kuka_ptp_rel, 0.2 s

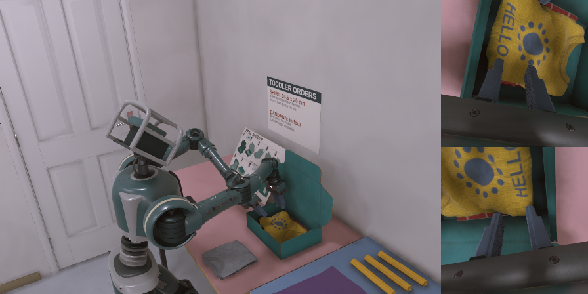R joints 88 -13 -97 27 -99 86 -141, 620 -11 90, 13 -20 -97, -1 98 -21, 30. L joints 102 17 -117 102 60 -49 109, 516 -16 85, 50 -25 -83, 3 -95 31, 29. Torso joints 357. Base. Camera -196 -1232 1055, 37 84 -41, 90 -43 -8

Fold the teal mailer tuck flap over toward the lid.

R: PTP_REL {A1 1.68, A2 1.29, A3 0.66, A4 2.63, A5 0.66, A6 1.31, A7 0.72}
L: PTP_REL {A1 2.19, A2 0.34, A3 0.80, A4 1.56, A5 2.26, A6 -1.34, A7 -0.52}
L: GRIP(29.9)
